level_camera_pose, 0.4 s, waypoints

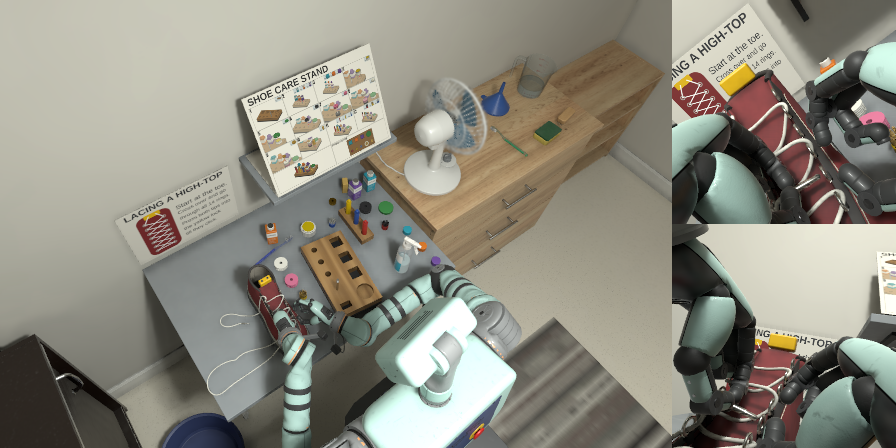R -81 1398 606, -88 47 6, -34 -71 61, 6, tips 14 26 90, 15 53 92, 5 36 62. L -110 1401 585, -2 93 36, 59 31 -74, 0, tips 15 -31 91, 16 -44 92, 5 -37 58. Base. Camera 1505, 2 83 55, 100 -3 0
R480850402412547506466429561006t500500500i500500500m500500500 L473850396498593536559531426000t500500500i500500500m500500500 B500500500

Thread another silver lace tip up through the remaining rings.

R480850402412547506466428561006 L472851397498594534560529425000t501498498i501502498m500500501
